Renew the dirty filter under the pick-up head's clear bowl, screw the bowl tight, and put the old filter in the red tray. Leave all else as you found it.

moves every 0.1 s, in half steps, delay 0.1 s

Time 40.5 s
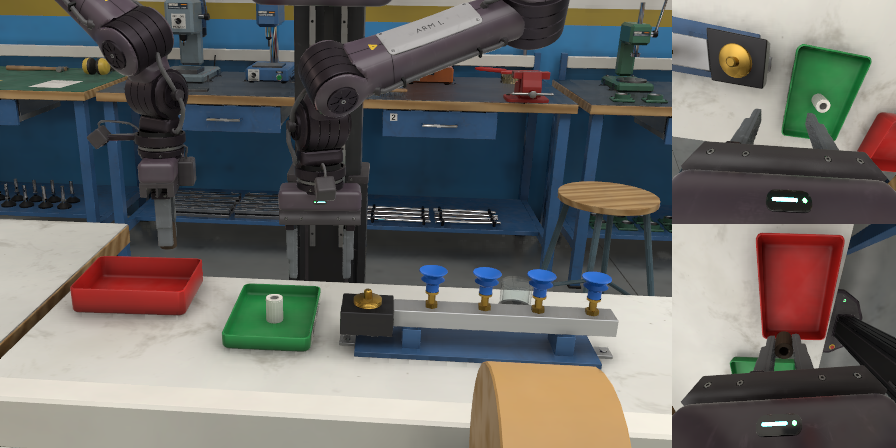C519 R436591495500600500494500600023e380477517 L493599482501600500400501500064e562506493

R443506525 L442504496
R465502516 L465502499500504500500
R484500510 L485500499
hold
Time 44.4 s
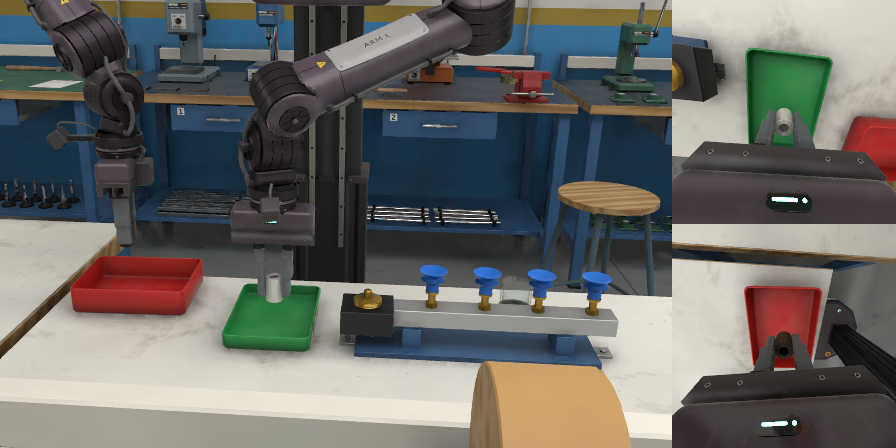C519 R422593501500600500494500600023e372475529 L479603479499600499400499505023e547508494

L535420489500486500500e539474483
L558440479500478500500
L575462472502472501500
L585484467502466501500
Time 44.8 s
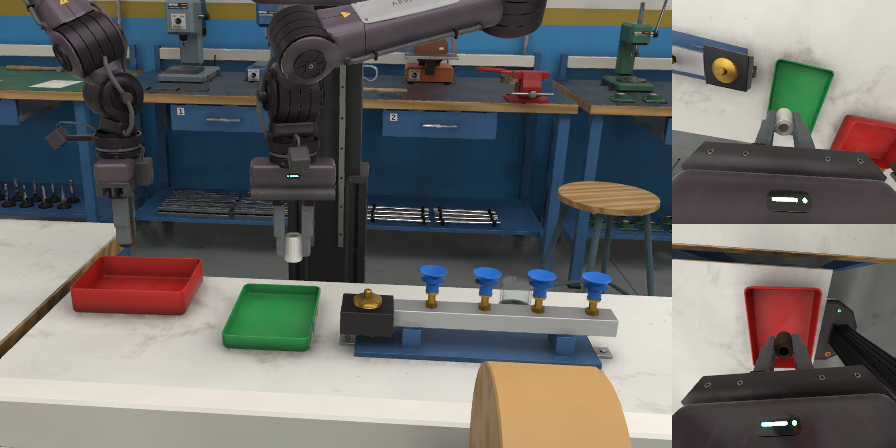C519 R422593501500600500494500600023e372475529 L488588476500600499400500492023e557502491

L587496466500466500500
L582500468500468500500
L570498473500472500500
L551500481500480500500
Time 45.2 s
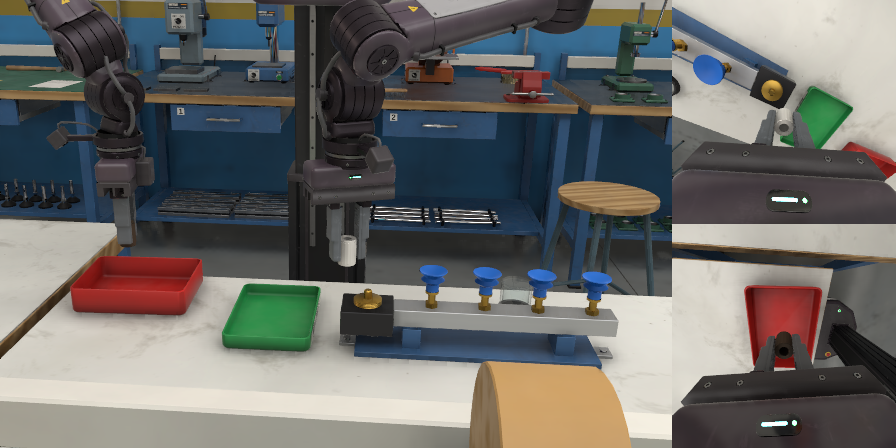C519 R422593501500600500493500600023e372475529 L505586469499600500405499470023e572501493

L528500490500488500500
L511500497
L504498501
hold
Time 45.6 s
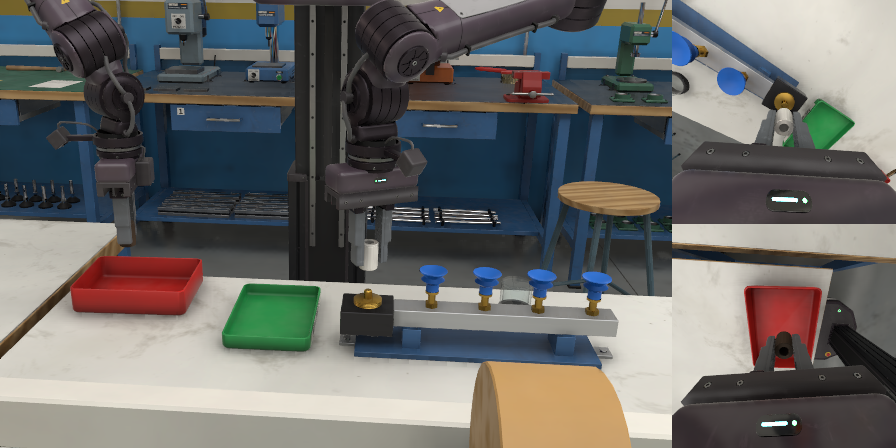C519 R422593501500600500494500600023e372475529 L512587466499600500408499460023e577500495

hold
L504510501
L504524499
L503532499
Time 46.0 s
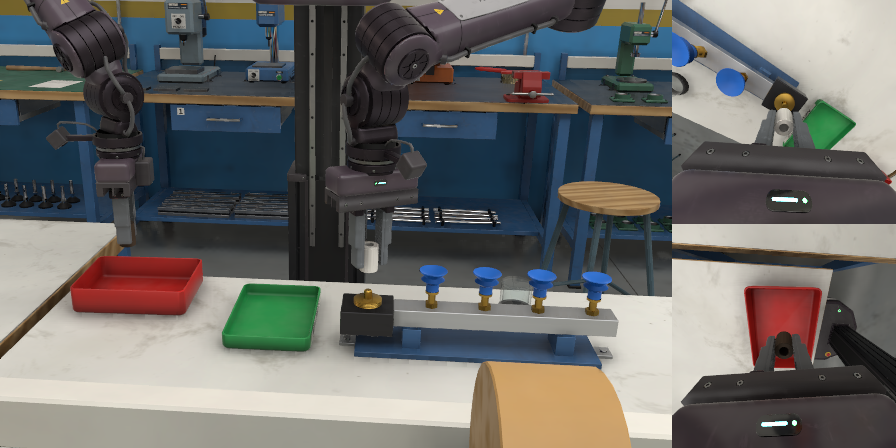C519 R422593501500600500494500600023e372475529 L512588466500600500408500460023e577500495

L500532500e488506498
L501528503
L502520501498500499500
L501518503
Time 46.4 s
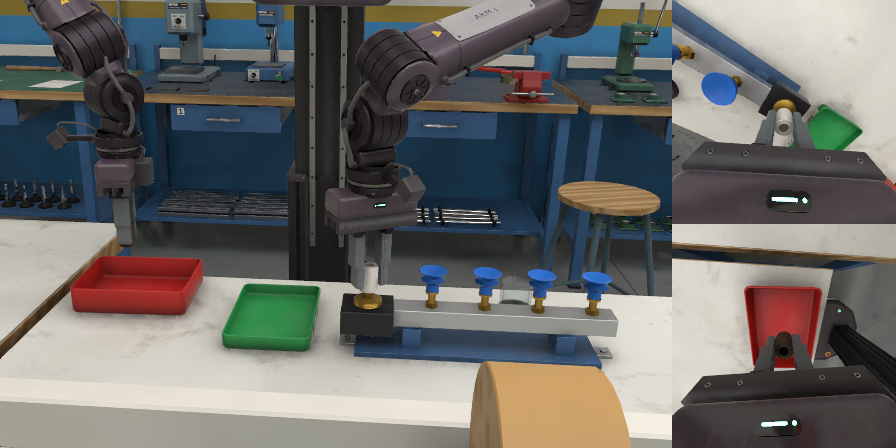C519 R422593501500600500494500600023e372475529 L512595465500600500408500460023e576502495

L503518503
L503516503
L503516503
L503514503
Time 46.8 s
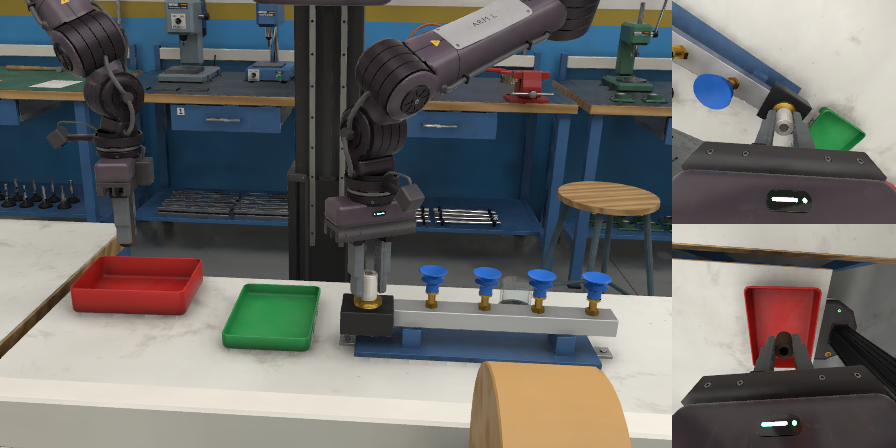C519 R422593501500600500494500600023e372475529 L512597465500600499408500460023e575503496

hold
hold
L503508503500500500540
L503500503500500500540
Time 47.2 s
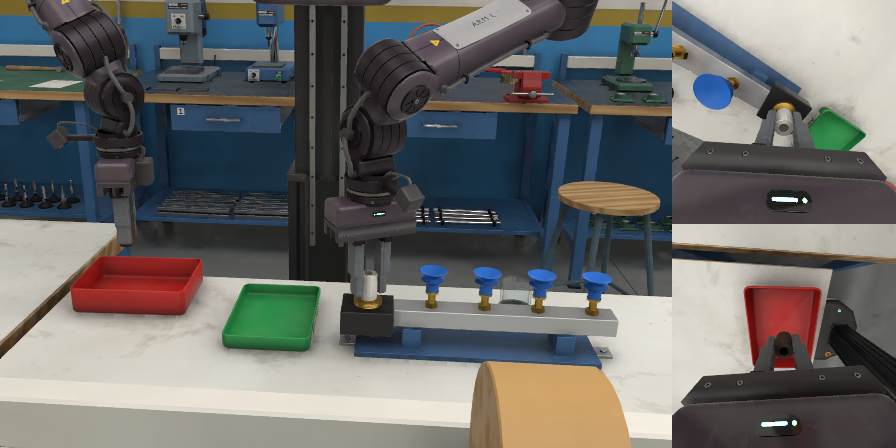C519 R422593501500600500494500600023e372475529 L512597465500600500408500460023e575503495

L503500503500500500540
L503498503500500500540
hold
hold
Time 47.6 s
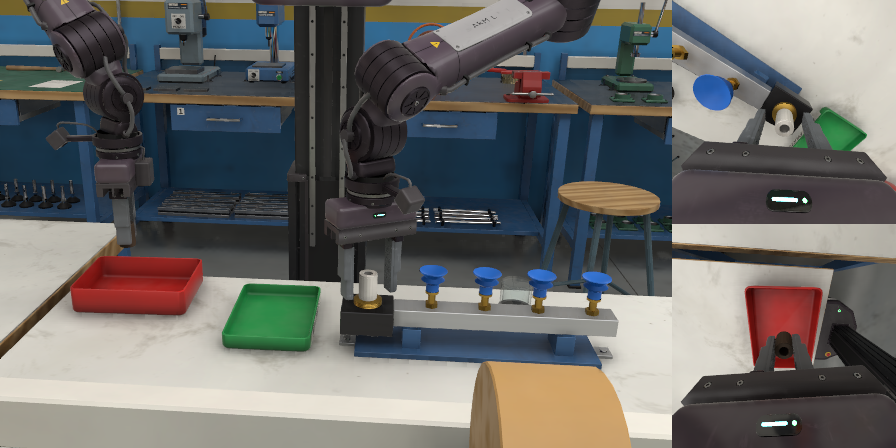C519 R422593501500600500494500600023e372475529 L512597465500600500408500460060e575503496

L501486503
L502474501
L504454501
L509442505
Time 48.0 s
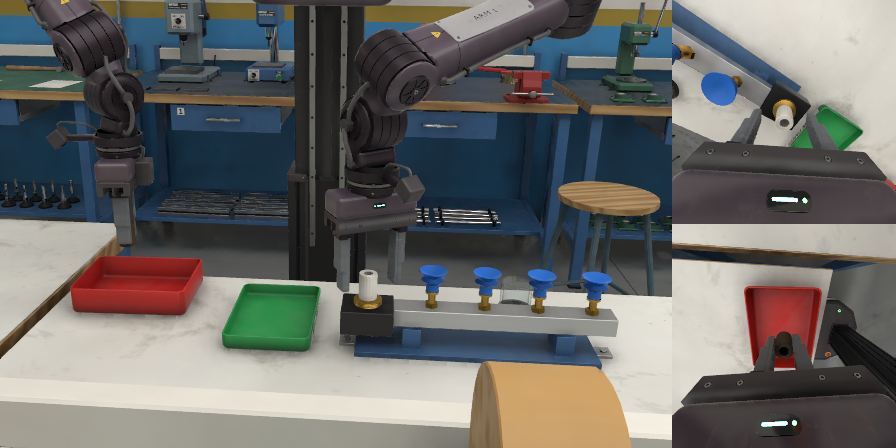C519 R422593501500600500494500600023e372475529 L512593465500600500408500460064e576502495

L522450511
L539466517
L563484527
L581498535e571484534
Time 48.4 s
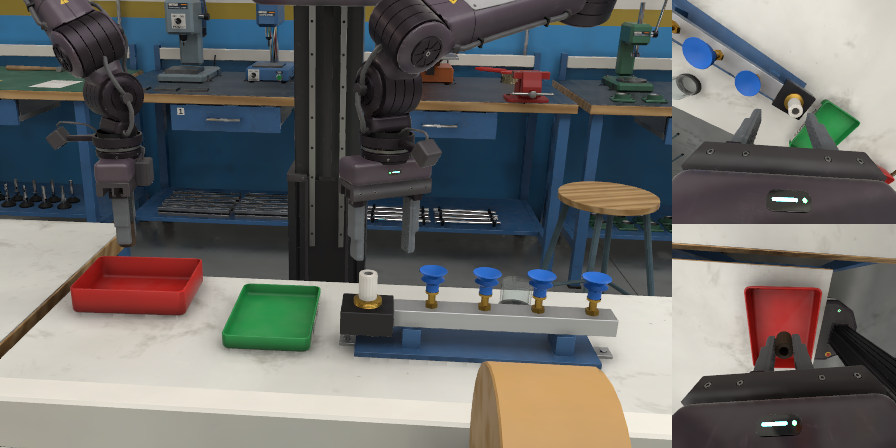C519 R422593501500600500494500600023e372475529 L518584468500600500408500460064e582499496

L591506538e577480542
L592506539
L592506541
L592506541
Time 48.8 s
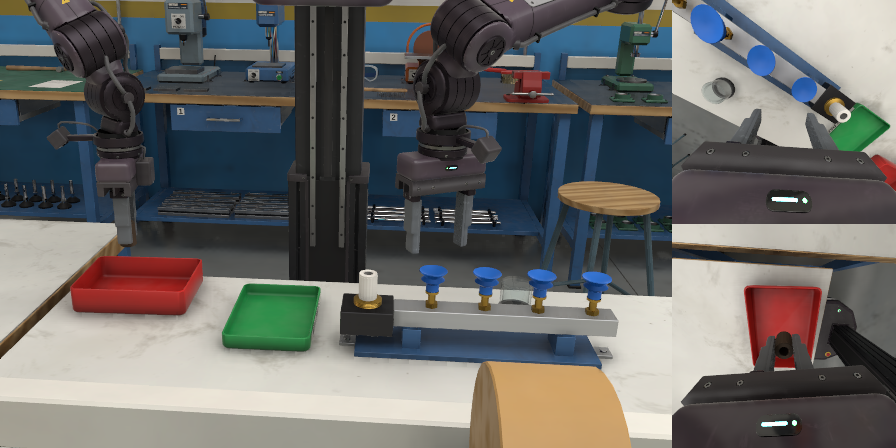C519 R422593501500600500494500600023e372475529 L538585476500600500408500460064e599495506

L592506541
L591506538
L585512536
L577520534
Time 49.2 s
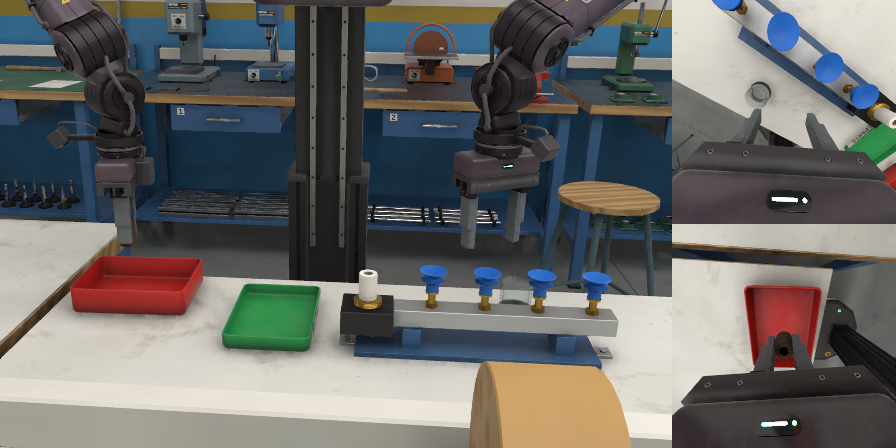C519 R422593501500600500494500600023e372475529 L558587484500600500408500460064e613488520

L557536525
L537548516
L516542508
L503528503
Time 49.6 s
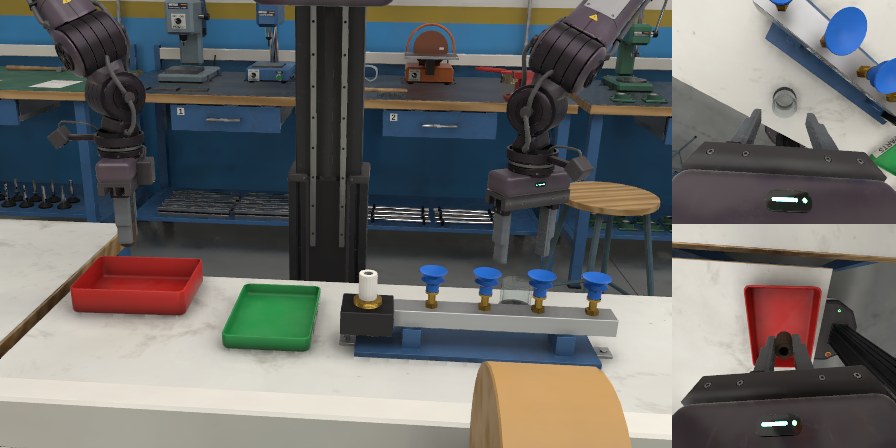C519 R422593501500600500494500600023e372475529 L569595489500600500408500460064e618485529

L499514502
hold
hold
hold
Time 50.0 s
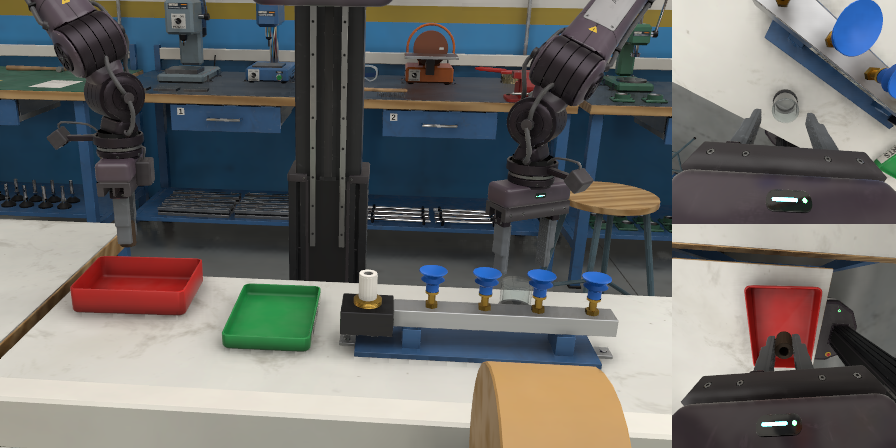C519 R422593501500600500494500600023e372475529 L569598489500600500408500460064e617486528

hold
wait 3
L497508501
L496518501e492506487
L495532503
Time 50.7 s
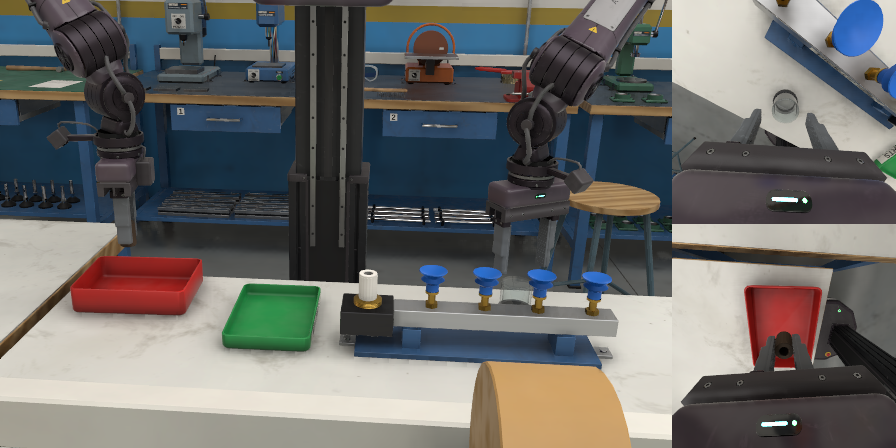C519 R422593501500600500494500600023e372475529 L569599489500600500408500460064e617487528

L496542501
L497546501
L499540502
L499530502
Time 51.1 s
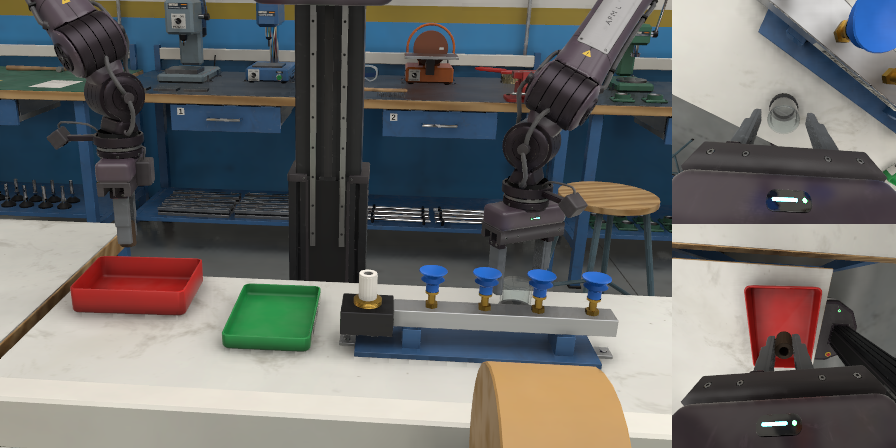C519 R422593501500600500494500600023e372475529 L568607489500600500408500460064e614491525

L501522503
L499510502
hold
hold
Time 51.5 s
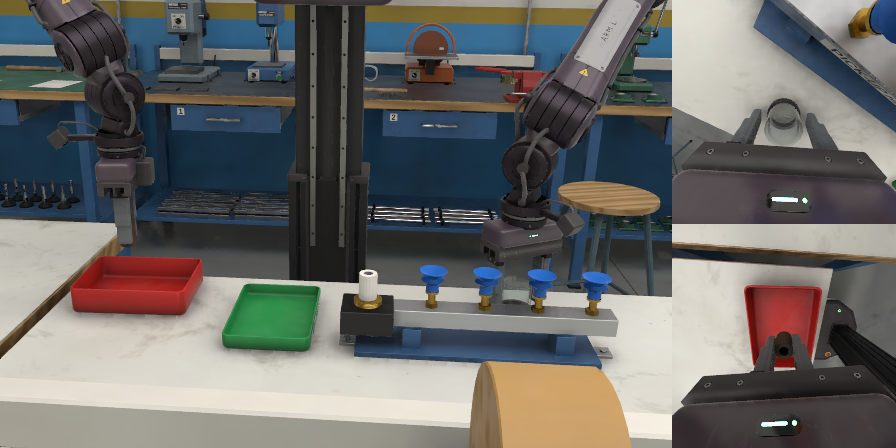C519 R422593501500600500494500600023e372475529 L568613489500600500408500460064e613494525

hold
L501498503498500499474
hold
hold
hold
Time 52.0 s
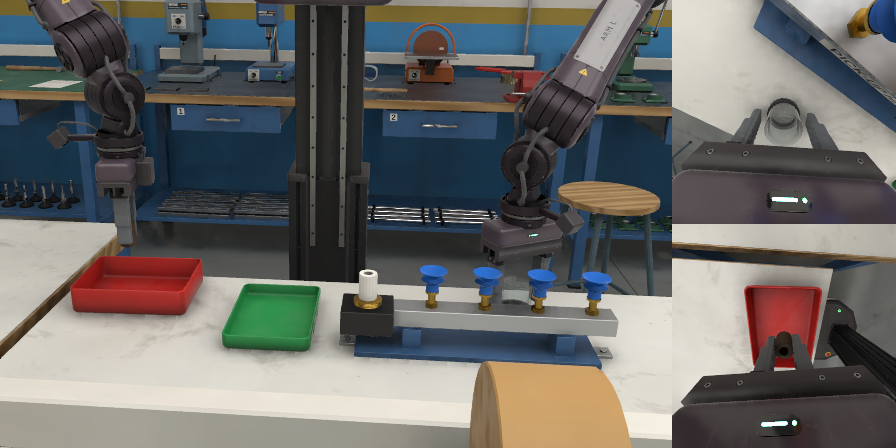C519 R422593501500600500494500600023e372475529 L568612489500600499408500460062e613493525

hold
hold
L499494502
L499482502
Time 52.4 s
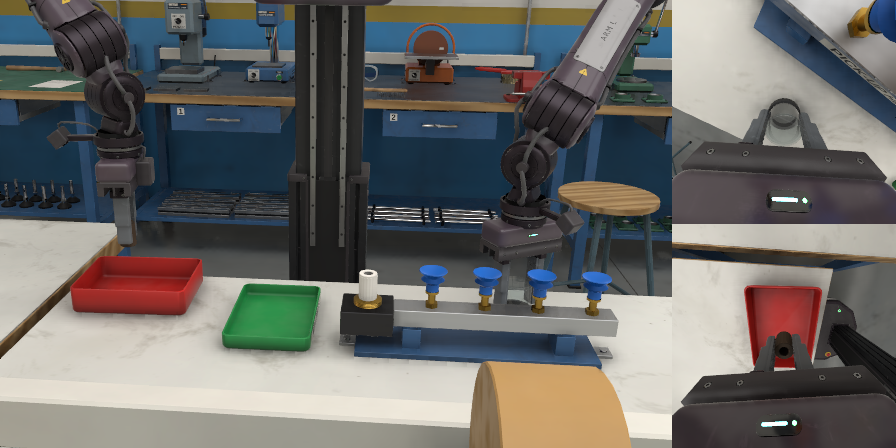C519 R422593501500600500494500600023e372475529 L568612489500600499408500460045e613493525

L500462500500500500490
L500440500
L497420501
L496408501
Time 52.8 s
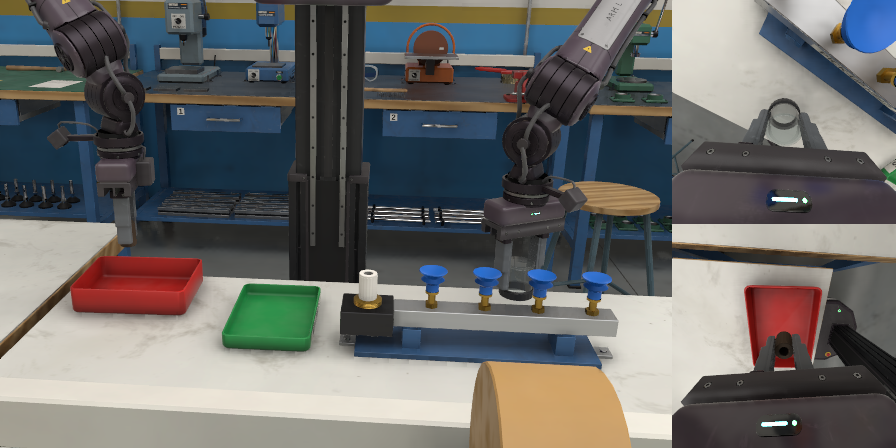C519 R422593501500600500494500600023e372475529 L568602489500600499408500460045e615490526

L484410497
L468420489
L446438480e483502461
L426460469e466518438
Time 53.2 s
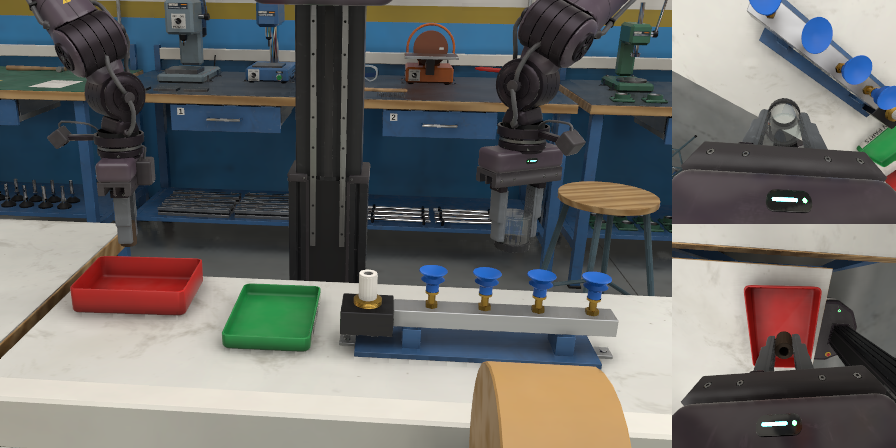C519 R422593501500600500494500600023e372475529 L563584487500600499408500460044e618483528

L415480465
L411496464
L409504464
L410506466
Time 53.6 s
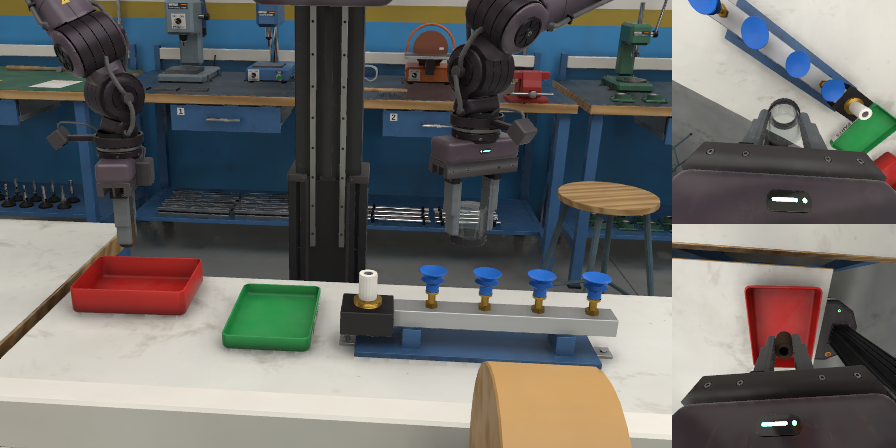C519 R422593501500600500494500600023e372475529 L544580478501600500408500460044e608489513

L410504466499500502500e425524439
L410504466e420518444
L415506465e418526456
L423506470e423526466
